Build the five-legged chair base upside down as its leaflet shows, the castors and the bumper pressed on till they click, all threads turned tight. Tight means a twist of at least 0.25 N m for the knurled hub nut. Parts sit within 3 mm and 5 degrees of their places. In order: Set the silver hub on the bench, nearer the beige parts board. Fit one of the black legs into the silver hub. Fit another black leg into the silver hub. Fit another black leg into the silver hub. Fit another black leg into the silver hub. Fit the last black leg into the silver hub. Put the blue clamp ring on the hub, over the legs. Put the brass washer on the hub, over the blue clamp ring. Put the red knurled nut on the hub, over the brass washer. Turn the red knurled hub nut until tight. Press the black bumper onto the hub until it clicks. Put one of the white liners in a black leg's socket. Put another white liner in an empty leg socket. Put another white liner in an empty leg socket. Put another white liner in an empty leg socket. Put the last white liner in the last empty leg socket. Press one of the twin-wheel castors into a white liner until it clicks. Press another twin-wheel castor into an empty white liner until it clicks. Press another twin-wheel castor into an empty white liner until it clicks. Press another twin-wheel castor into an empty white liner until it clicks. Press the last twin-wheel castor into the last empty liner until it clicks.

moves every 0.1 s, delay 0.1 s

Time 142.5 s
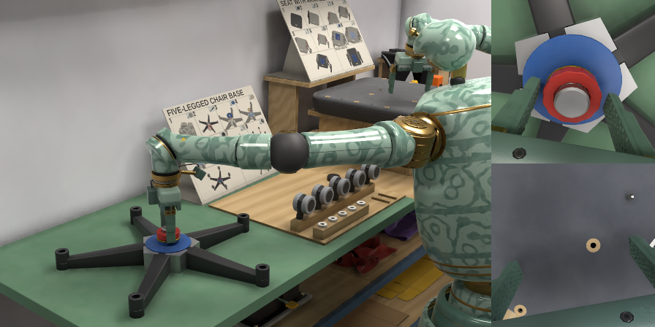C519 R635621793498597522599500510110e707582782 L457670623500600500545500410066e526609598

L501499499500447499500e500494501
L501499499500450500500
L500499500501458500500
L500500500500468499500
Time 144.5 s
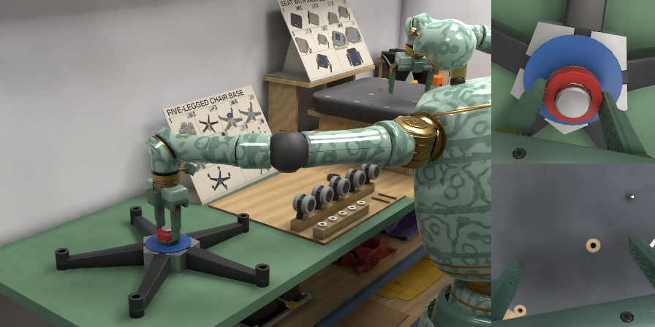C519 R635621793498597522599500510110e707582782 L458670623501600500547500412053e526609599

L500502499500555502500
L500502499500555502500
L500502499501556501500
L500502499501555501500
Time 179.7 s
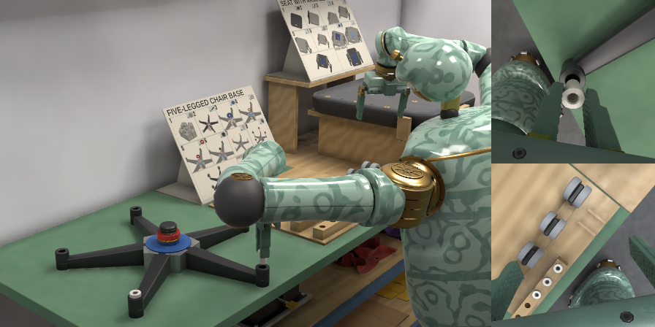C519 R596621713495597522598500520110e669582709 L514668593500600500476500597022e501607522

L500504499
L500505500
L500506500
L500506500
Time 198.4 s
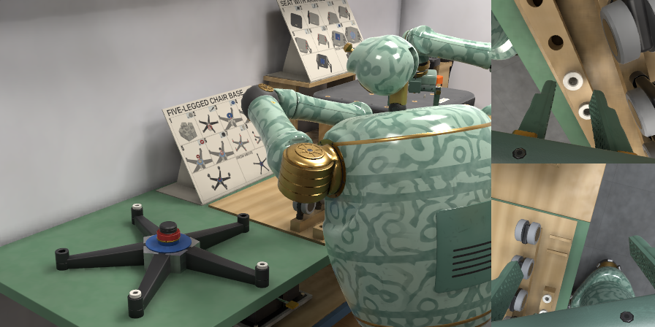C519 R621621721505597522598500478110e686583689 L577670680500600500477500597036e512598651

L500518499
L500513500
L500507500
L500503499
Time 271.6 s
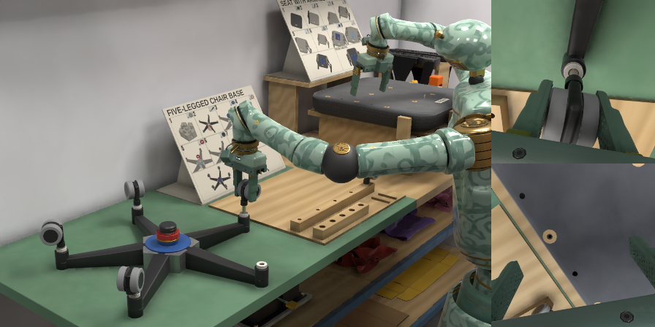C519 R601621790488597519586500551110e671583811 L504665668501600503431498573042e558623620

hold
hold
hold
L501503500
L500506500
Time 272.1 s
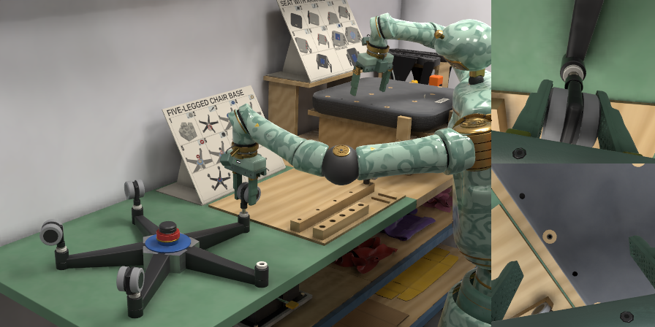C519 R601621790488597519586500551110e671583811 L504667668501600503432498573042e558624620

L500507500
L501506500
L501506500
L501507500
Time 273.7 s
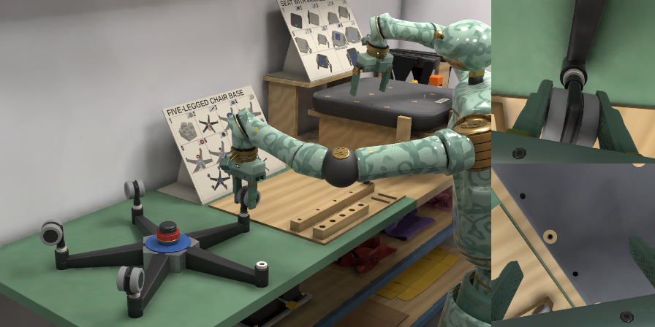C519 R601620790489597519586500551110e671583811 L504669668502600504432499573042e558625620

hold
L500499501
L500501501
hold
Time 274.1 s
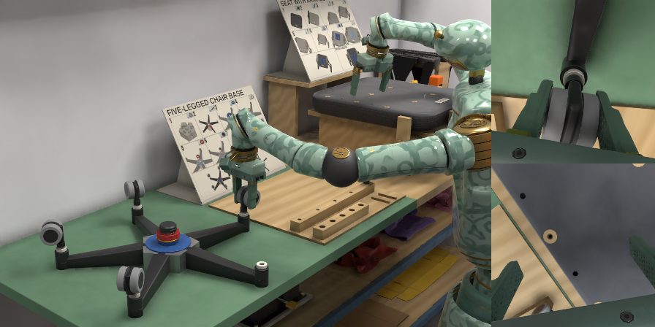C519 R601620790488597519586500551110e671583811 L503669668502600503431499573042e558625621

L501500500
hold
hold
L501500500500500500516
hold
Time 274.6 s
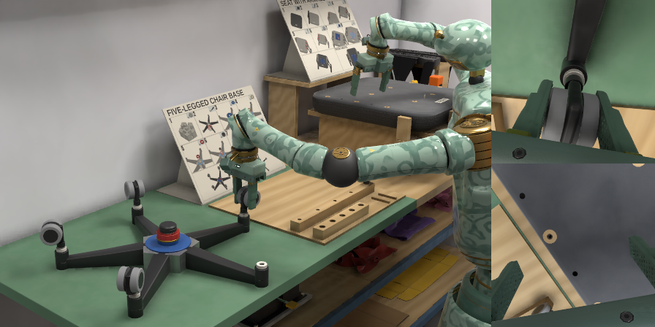C519 R601621790488597519586500551110e671583811 L504670668502600503432499573059e558625621

hold
hold
L500493499
L500482500
L501471500
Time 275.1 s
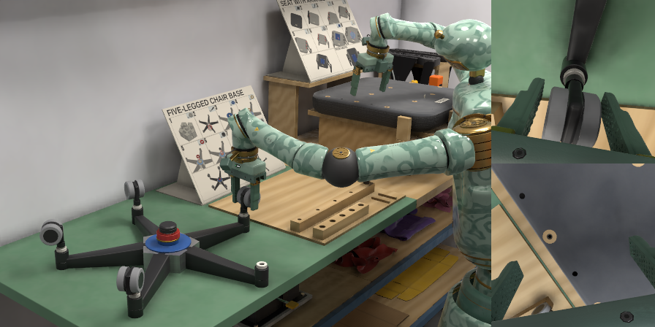C519 R601621790489597519586500551110e671583811 L504668668502600503432499573058e558624621

L501466500
L502460500
L504457501
L511456507
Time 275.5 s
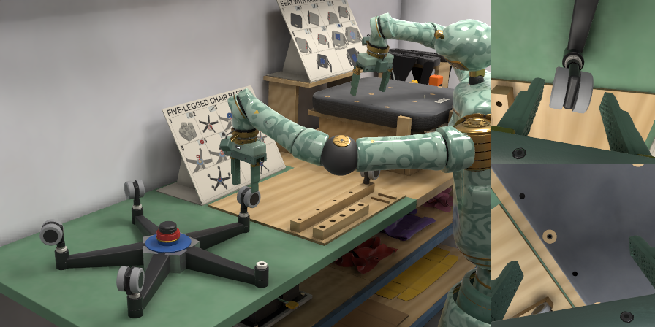C519 R601621790489597519586500551110e671583811 L504652668501600503431499573058e557614622

L523457515500499500500
L535465524500498500500
L544480529500498500500
L548492533
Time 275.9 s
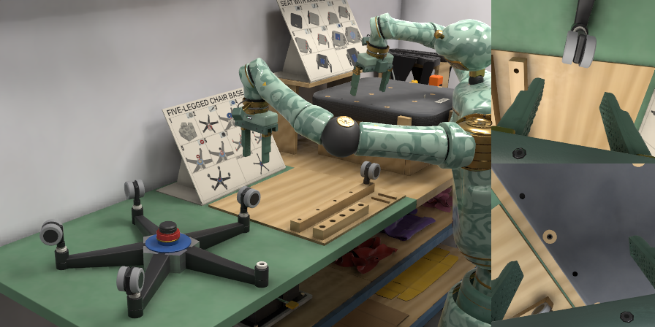C519 R601621790489597519586500551110e671583811 L515637676500600503430498572058e558605620

L549497534499498499500
L550499535
L551500535500498499500
L551501535500498499500
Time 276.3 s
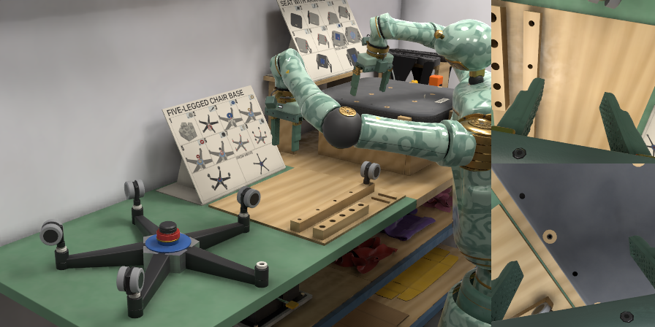C519 R601621790489597519586500551110e671583811 L536635690500600502428499570058e558601624

L550501534500498499500
L551500535e502494527
L551500535500498500500
L550500534
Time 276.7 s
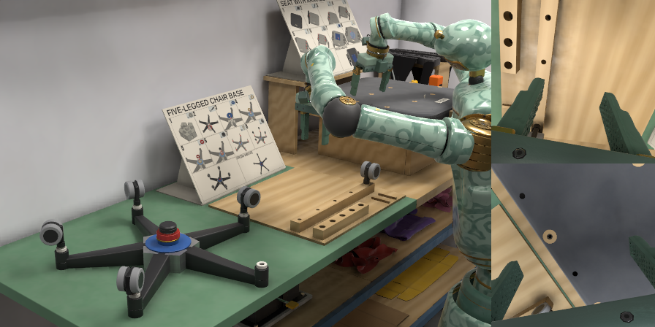C519 R601621790489597519586500551110e671583811 L557636704500600501427499568058e560597635

L550499534500498500500
L550501534500498499500
L549504535500498499500
L546513533
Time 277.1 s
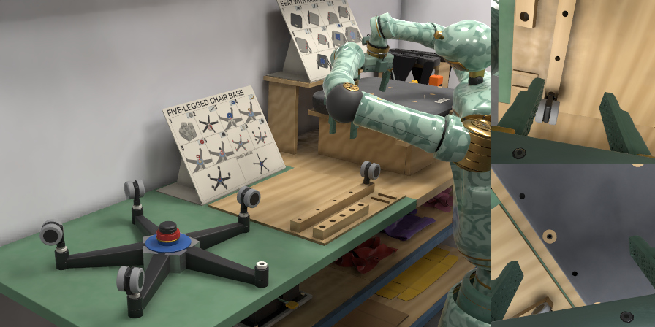C519 R601620790488597519586500551110e671583811 L578636719500600500424500565058e564592650

L541526528500499500500e511514535
L532537521
L519540513
L509537507
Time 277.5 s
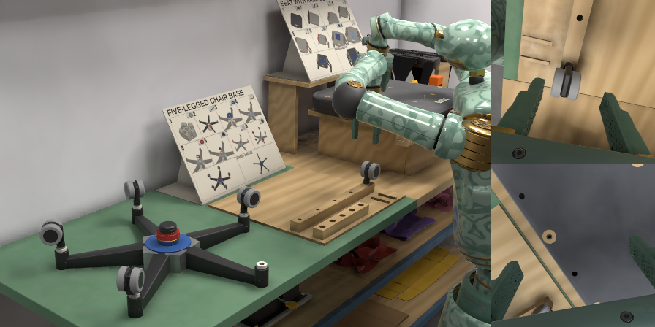C519 R601621790489597519586500551110e671583811 L594650730499600500423500564058e568600662

L503528503501499500500
L501517500
L501508499500500500500
hold
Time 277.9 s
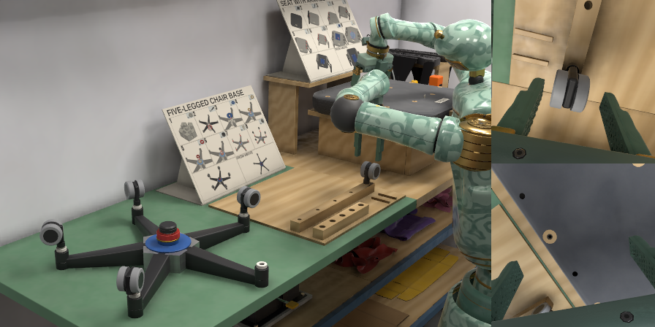C519 R601621790488597519586500551110e671583811 L595658730500600500423500564058e567605663

hold
hold
L503503503
L505508506500501499500
L505513505
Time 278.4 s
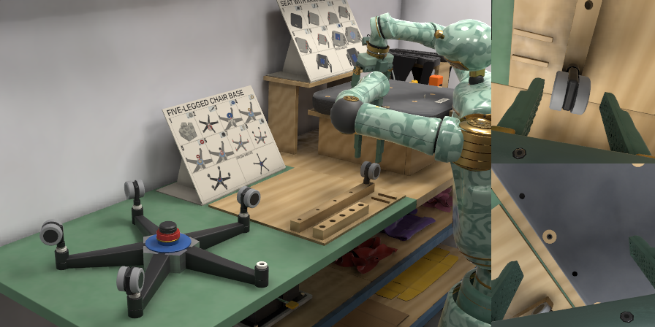C519 R601620790488597519586500551110e671583811 L595659731500600500423500564058e568607664

L502517502
L500519500
L500519499
L500517500
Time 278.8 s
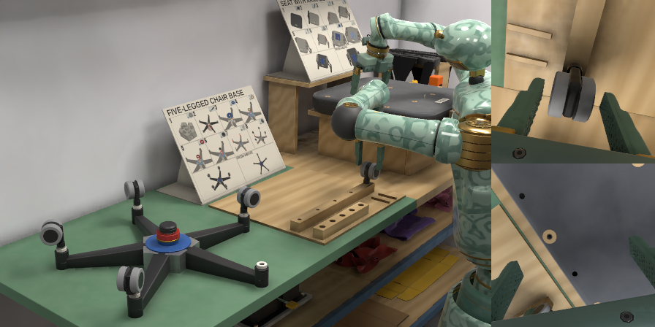C519 R601621790488597519586500551110e671583811 L596667732501600500424501565058e568613665

L500515500e500515500
L501511499
L501507499
hold
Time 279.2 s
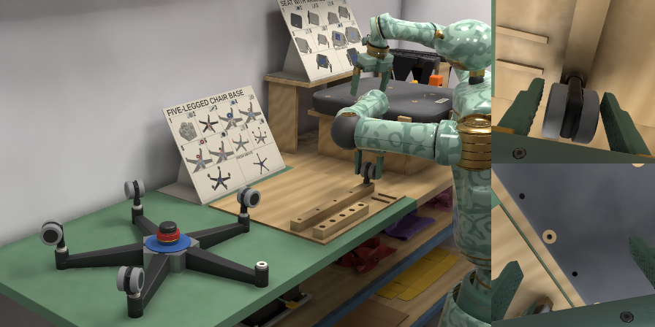C519 R601621790488597519586500551110e671583811 L596673732501600500424500565058e568617665

hold
hold
L500500500500500500460
L500500500500500500460
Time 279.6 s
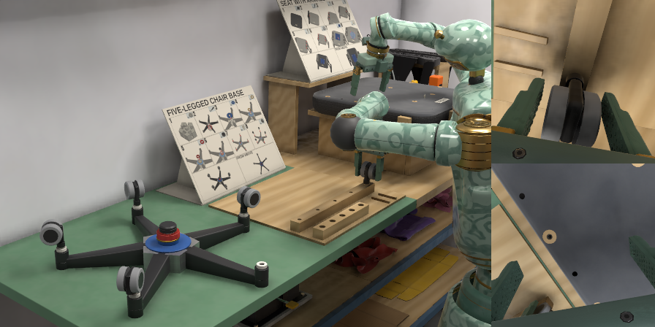C519 R601621790488597519586500551110e671583811 L596673732501600500424500565056e568617665

L500499500500500500460
L500499500500500500490
L501493500500500501490
L501481500500500501490
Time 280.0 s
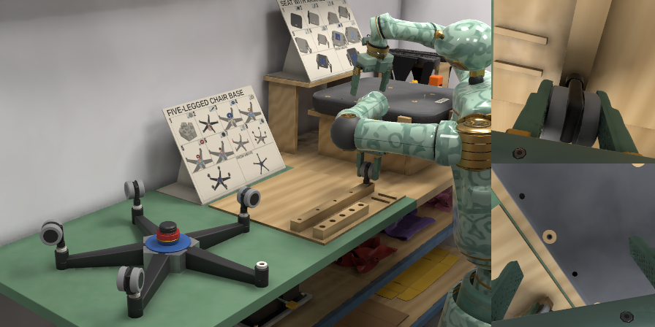C519 R601621790488597519586500551110e671583811 L596673732501600500424501565042e568617665

L501470499
L500463499
L495462491500502499500
L487465476500506499500
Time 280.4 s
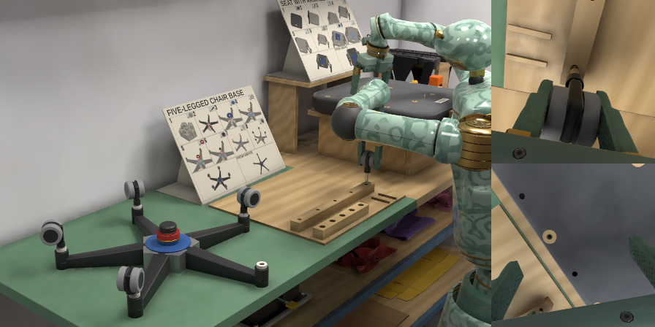C519 R601621790488597519586500551110e671583811 L596660732500600500424500565042e568606664

L479474461500511500500
L474488452500513500500e480503451
L471497448500514500500
L469500446499515499500
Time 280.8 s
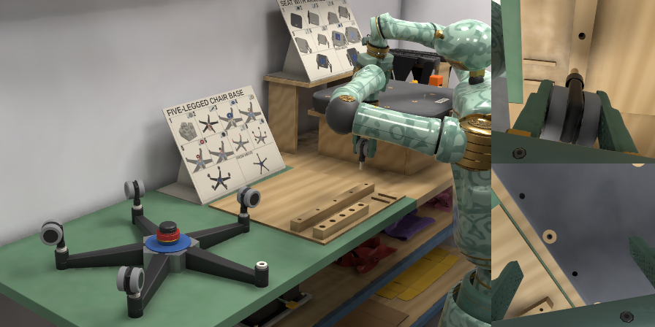C519 R601621790488597519586500551110e671583811 L586652715500600502435499576042e560605644

L470500446499515500500
L470500446499515500500
L470500446499515500500e500514445
L470501447499515500500
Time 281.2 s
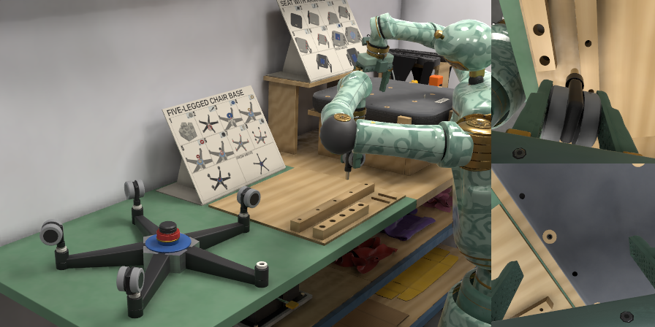C519 R601620790488597519586500551110e671583811 L572651690501600501456499590042e558610619

L470501446499515500500
L469500446499515500500
L470500446499514500500
L470500446499514500500
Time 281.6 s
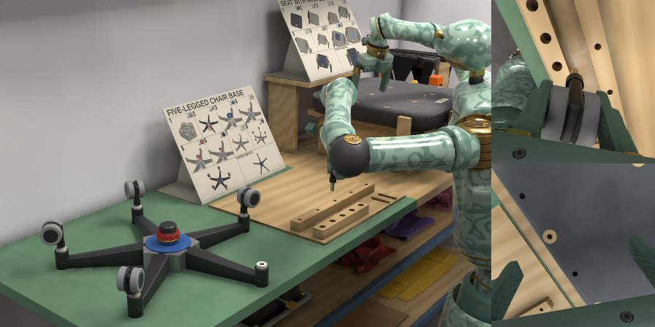C519 R601621790488597519586500551110e671583811 L560651671501600501474499596042e563615597

L470500446499515500500e519512460
L470500446499515500500e520509464
L469501446499515500500e521502466
L469500446500515500500
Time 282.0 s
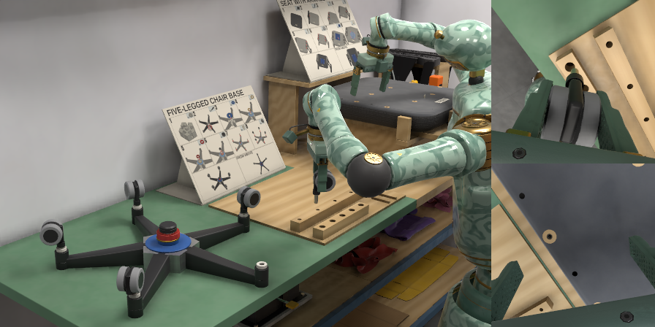C519 R601621790488597519586500551110e671583811 L547651648502600501495500600042e571618581

L470500445500515500500
L470500445499514500500
L470500446499514500500
L470500446499515500500e511499488
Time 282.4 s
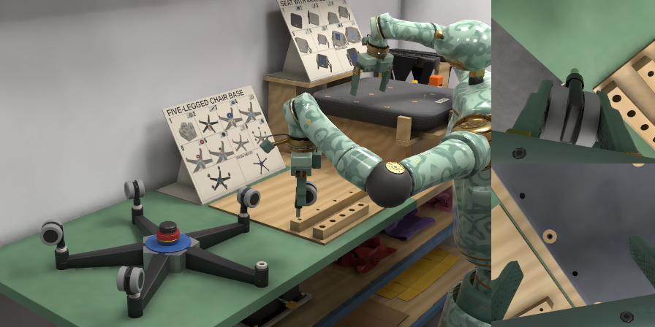C519 R601620790488597519586500551110e671583811 L534651626503600500517499599042e578619573

L470500447499515501500
L470500446499514501500
L472505449499514501500
L476514456499512501500
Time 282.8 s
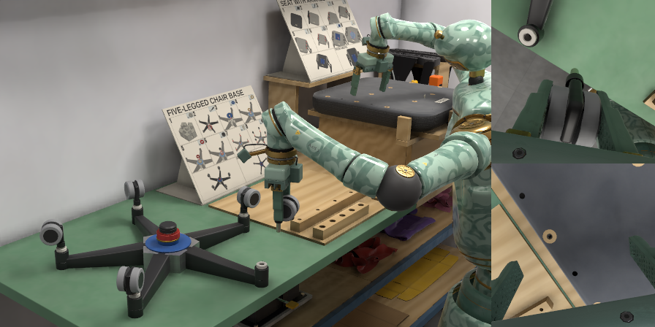C519 R601620790488597519586500551110e671583811 L521652603503600500537499593042e580620571

L483520470499508501500
L491522484499504500500
L497516495
L500508499
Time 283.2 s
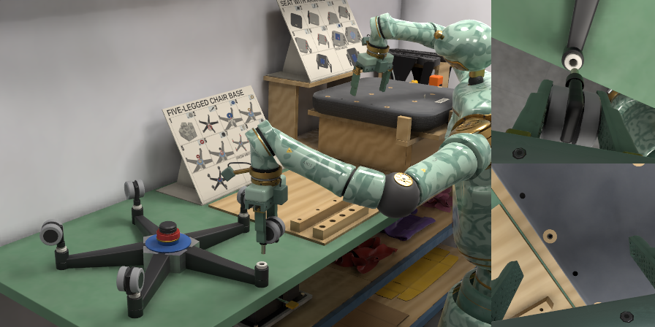C519 R601621790488597519586500551110e671583811 L515660592503600499547499588042e580624572

hold
hold
hold
L500501501500501500500
L499504502
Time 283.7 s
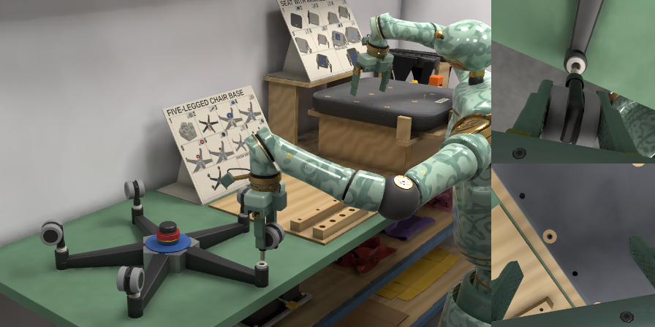C519 R601621790488597519586500551110e671583811 L515661592503600499547500588042e580625572

L499505502
L500505501
L501505500
L501506499
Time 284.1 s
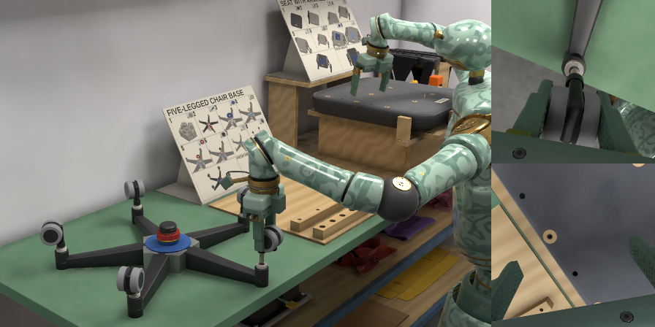C519 R601621790488597519586500551110e671583811 L514663593503600499547500588042e580626572

L500507499
L500507500
L500504500
L501501500
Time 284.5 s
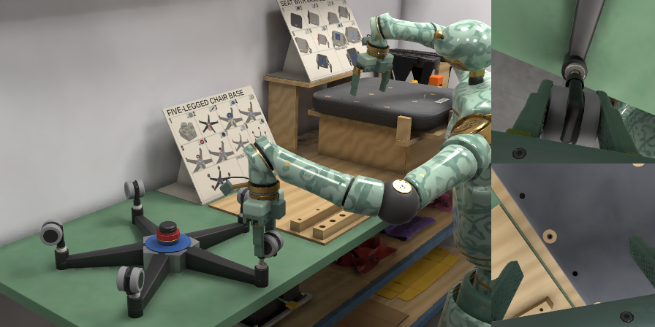C519 R601621790488597519586500551110e671583811 L514667593503600499547500588042e580628572

hold
hold
L500502500
L500505500
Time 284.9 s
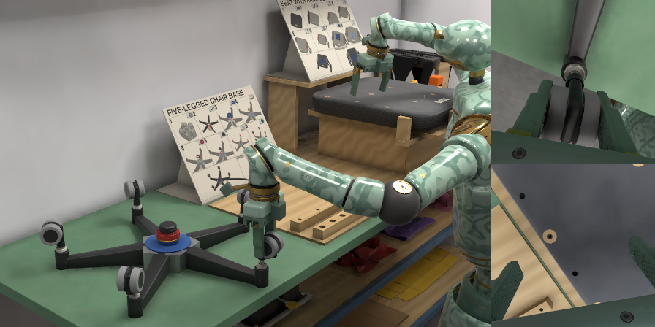C519 R601621790488597519586500551110e671583811 L514667593503600499547500588042e580628572

L501507500
L501506500
L501506500
L500508500
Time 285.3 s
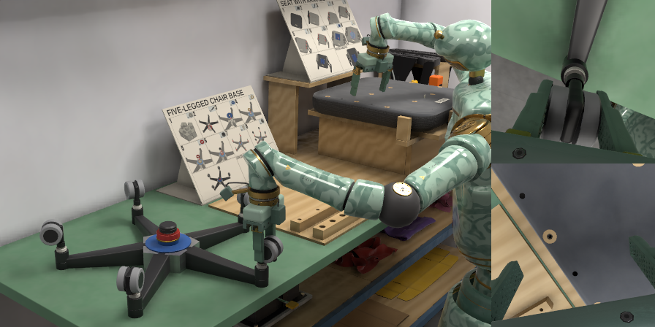C519 R602620790488597519586500551110e671583811 L514669593503600499547500588042e580629572

L500510500500501500500
L500512499
hold
hold
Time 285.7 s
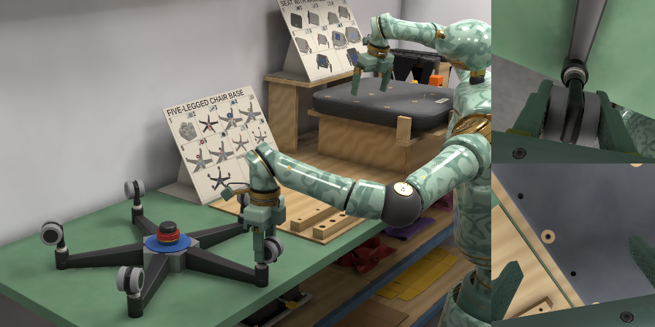C519 R602621790488597519586500551110e671583811 L514670593502600499548500588042e580629572

L500508500
L500504500
L500501500
L501498500
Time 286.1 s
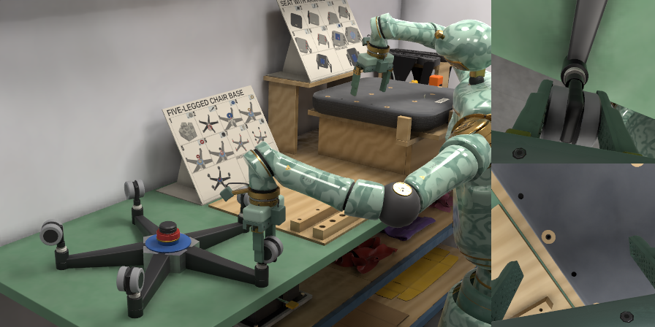C519 R601621790488597519586500551110e671583811 L514670593503600498548500588042e580629572

L501496499
L501495500
L500495500
hold
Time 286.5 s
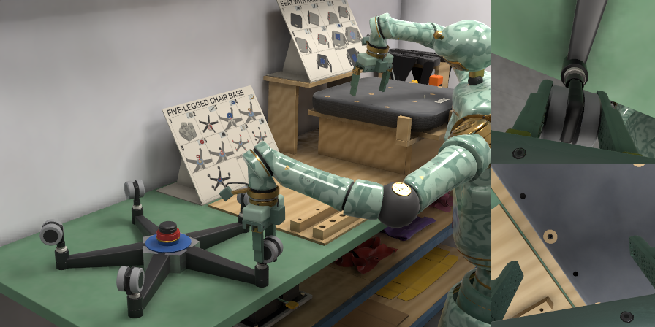C519 R601621790489597519586500551110e671583811 L514669593504600498548500588042e580628572

hold
hold
L501499500
L501502500
hold
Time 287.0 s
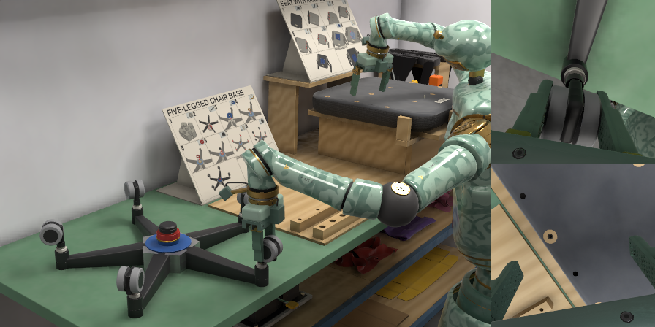C519 R601620790488597519586500551110e671583811 L514669593503600498548500588042e580629572

hold
hold
L500500500500500500538
hold
hold
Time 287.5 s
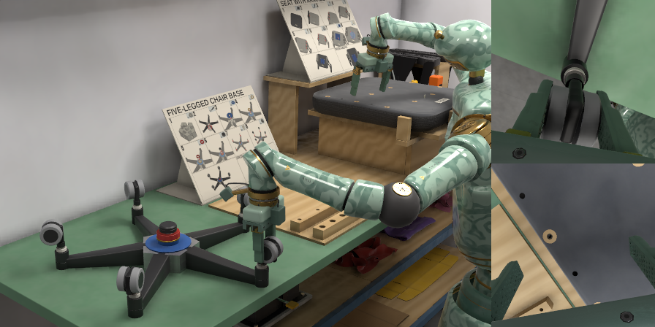C519 R601620790488597519586500551110e671583811 L514670593503600498548500588066e580629572

L501500500
L501492500
L501478500
L503462501500499501500
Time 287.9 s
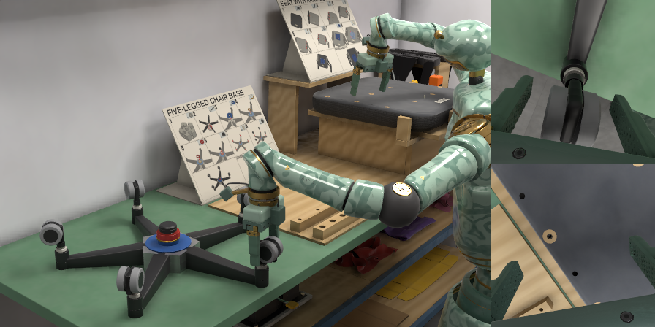C519 R601621790488597519586500551110e671583811 L514667593503600498548500588080e580627572

L506448502
L511440503501498500500e501463495
L518439504501497500500e507457491
L529448506501494501500e517461484
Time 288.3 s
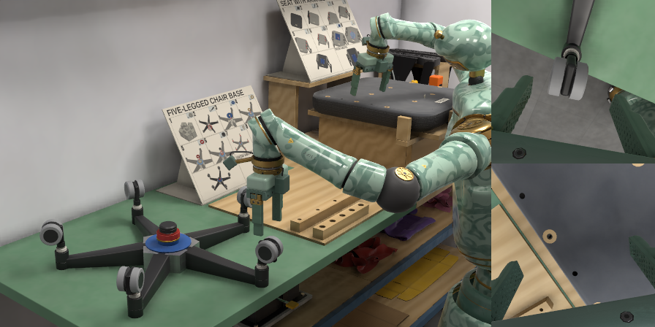C519 R601621790489597519586500551110e671583811 L517645594502600499546500589080e581613570

L539464510501492501500e523473480
L539483510501493500500e523486481
L528500507501495500500e517498487
L515507504e511502491
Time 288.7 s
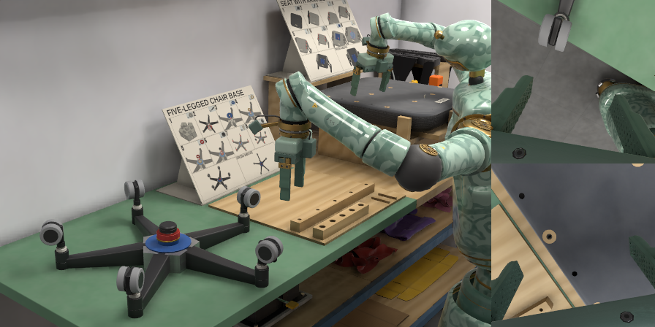C519 R601620790488597519586500551110e671583811 L532632598499600499538501593080e590606562

L506505502501499499500
hold
hold
hold
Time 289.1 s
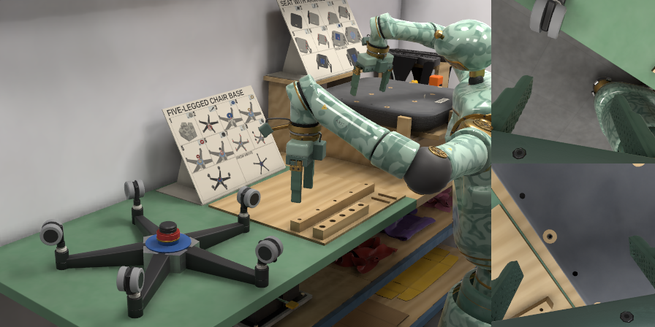C519 R601621790488597519586500551110e671583811 L534634598500600500536500593080e591606561

hold
hold
hold
hold
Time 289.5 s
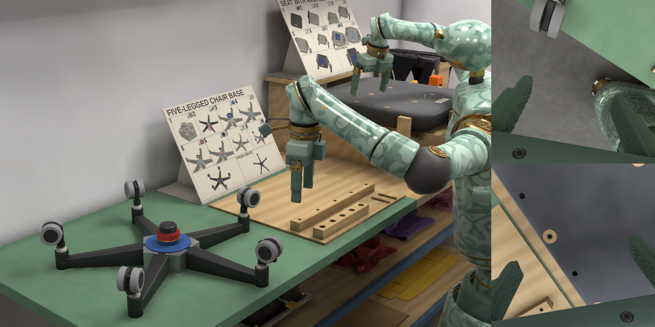C519 R601621790488597519586500551110e671583811 L534634598500600500536500593080e591606562

hold
hold
hold
hold
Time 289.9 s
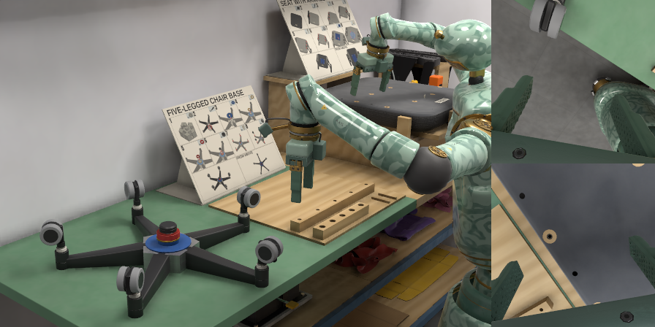C519 R601621790488597519586500551110e671583811 L534634598500600500536500593080e591606562

done
